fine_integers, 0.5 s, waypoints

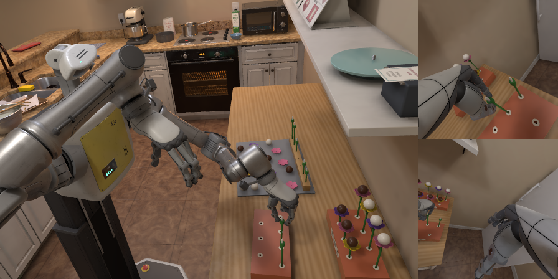R 464 -200 1348, 0 0 -100, 95 -32 0, 104, tips 9 -10 133, 25 112 135, 7 113 135, -11 113 131. L 687 28 985, -2 -4 -100, -98 21 1, 7, tips 16 -34 134, 18 -66 136, 7 -49 68, -12 -46 60. Base. Camera 754 -713 1776, -31 79 -53, 95 30 -11
46442,-19979,134772,25527,18279,18,10370,876,-998,13307,2489,11226,13491,651,11269,13534,-1137,11310,13134,68742,2795,98500,19546,-24079,289,705,1579,-3380,13419,1772,-6551,13617,713,-4859,6792,-1159,-4614,6037,0,0,0

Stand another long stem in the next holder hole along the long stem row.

46427,-19996,134775,25531,18282,25,10370,877,-993,13308,2491,11221,13493,654,11266,13535,-1140,11305,13136,68668,8959,101534,20371,-23437,204,2780,1350,-2049,13425,1649,-8081,13562,715,-4757,7770,-1132,-4358,7062,-5,-3,-2
